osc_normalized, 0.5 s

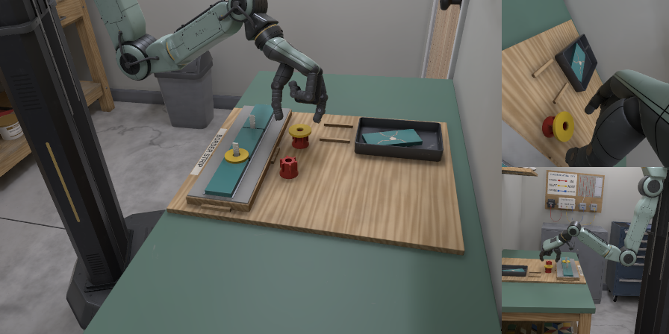R 508 -322 92, -17 -44 -88, 92 -40 2, 43, tips 20 14 149, 19 99 150, 8 52 89, -14 48 80. Camera 328 -1161 555, 6 82 -57, 99 -13 -7

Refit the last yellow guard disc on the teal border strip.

[0.034, 0.016, -0.035, 0.000, 0.001, 0.006, 0.26, 0.000, 0.000, 0.000, 0.000, 0.000, 0.000, 0.000, 0.000, 0.000, 0.000, 0.000, 0.000]
